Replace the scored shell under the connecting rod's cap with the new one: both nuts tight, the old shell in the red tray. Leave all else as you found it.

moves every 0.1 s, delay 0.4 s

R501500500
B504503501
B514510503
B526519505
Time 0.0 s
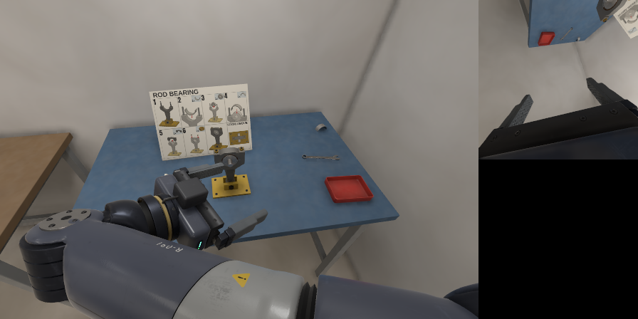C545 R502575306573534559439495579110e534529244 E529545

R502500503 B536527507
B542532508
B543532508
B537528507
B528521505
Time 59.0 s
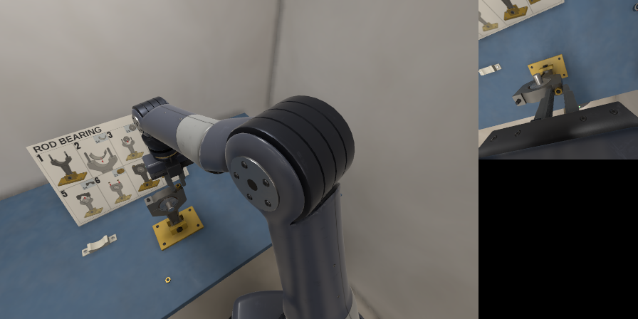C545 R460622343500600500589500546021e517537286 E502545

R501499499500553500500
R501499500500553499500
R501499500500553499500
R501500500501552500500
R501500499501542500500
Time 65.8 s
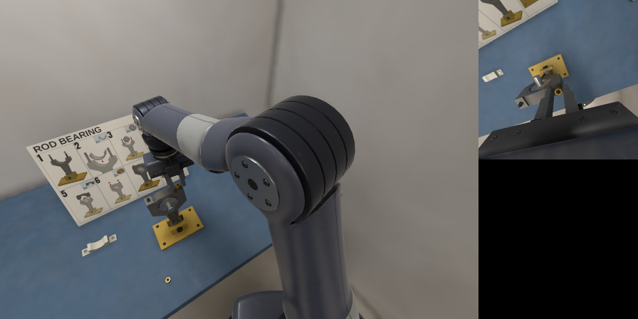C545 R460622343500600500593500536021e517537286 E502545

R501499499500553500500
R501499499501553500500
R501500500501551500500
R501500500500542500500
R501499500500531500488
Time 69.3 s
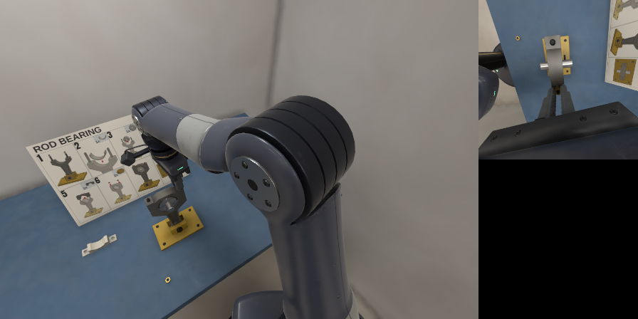C545 R460622343500600500424500565012e517537286 E502545

R501499499499458501500
R501499499500469500510
R501499499500483500509
hold
hold
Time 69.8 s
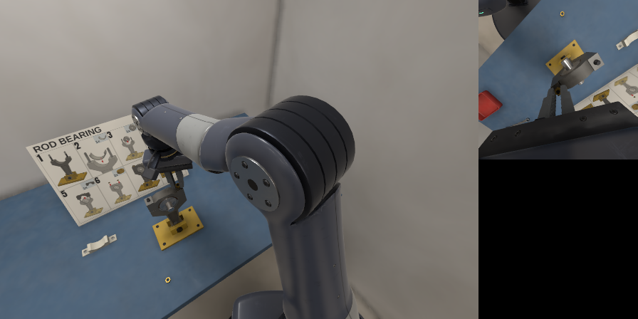C545 R460621343500600500404500472012e517537286 E502545

R501500500500503500500
R501500500500514500500
R501499500500527500500
R501499499501539500500
R501499499501549500500
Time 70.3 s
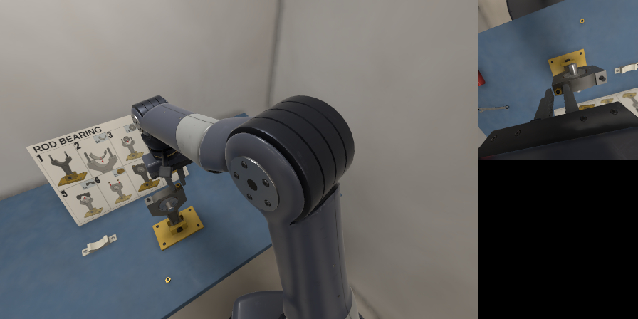C545 R460621343500600500416500445021e517537286 E502545

R501499499500553500500
R501499500500553500500
R501500500501553500500
R501500499501553499500
R501499499500554499500
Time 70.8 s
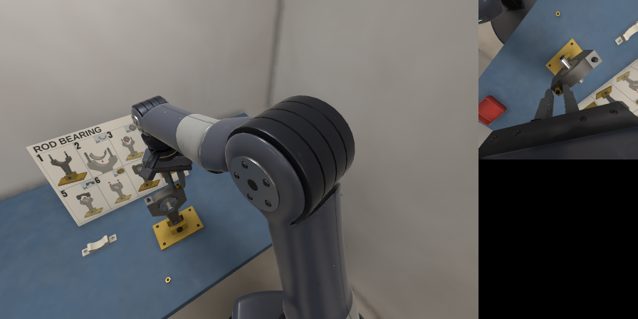C545 R460621343500600500400500498021e517537286 E502545

R501499500500554500500
R501499500500553500500
R501499499500553500500
R501500499501553500500
R501500499501554499500
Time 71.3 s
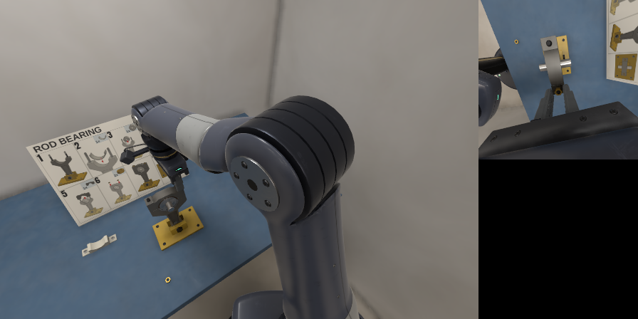C545 R460621343500600500444500583021e517537286 E502545

R501499499500553499500
R501499500500553500500
R502499500501553500500
R501499500501553500500
R501500499500554500500
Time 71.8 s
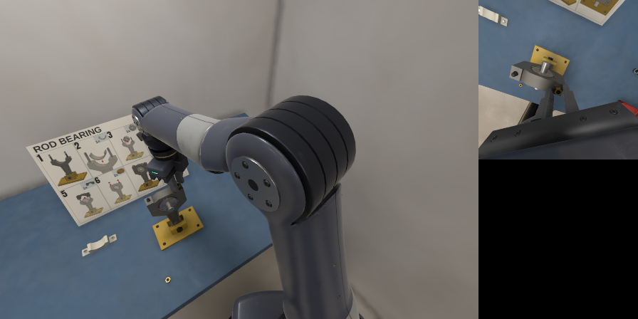C545 R460622343500600500539500592021e517537286 E502545

R501500499500554500500
R501499499500553500500
R501499500501553500500
R501499500501553500500
R501499499500553500500
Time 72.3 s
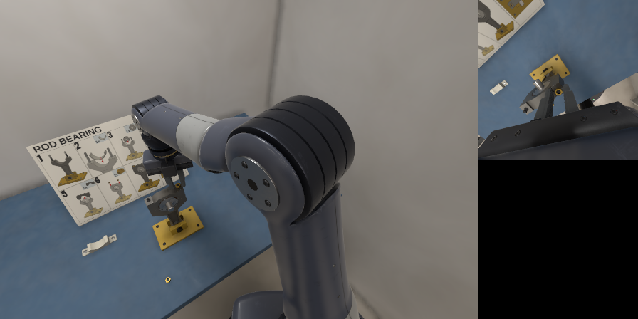C545 R460621343500600500598500517021e517537286 E502545

R501499499500553500500
R501500500500551499500
R501500500500542499500
R501499499501531500488
R501499499501517500500
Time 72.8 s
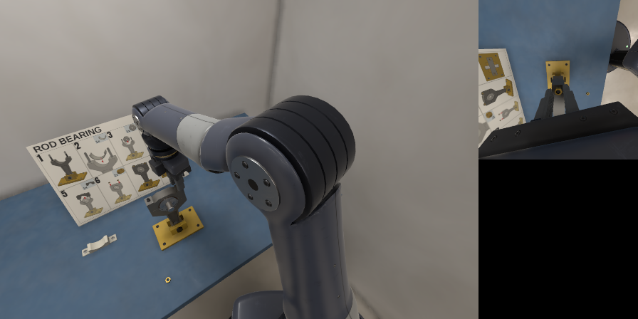C545 R460621343500600500568500427021e517537286 E502545

R501499499500507500500
R501499499500502500500
hold
R501499499500500500496
hold
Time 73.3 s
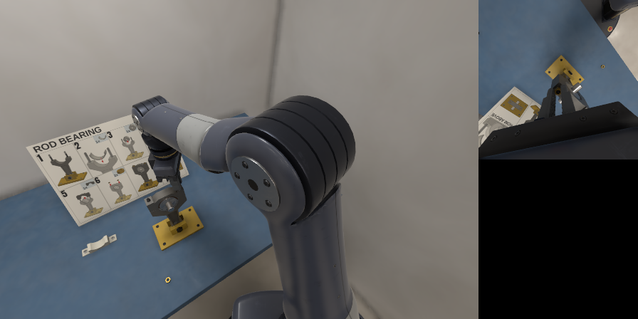C545 R460621343500600500507500400013e517537286 E502545

R501499499500497500500
R501499499500486500500
R501499500499473501500
R501499500499459501500
R501499500500450500500
R501499499500447500500
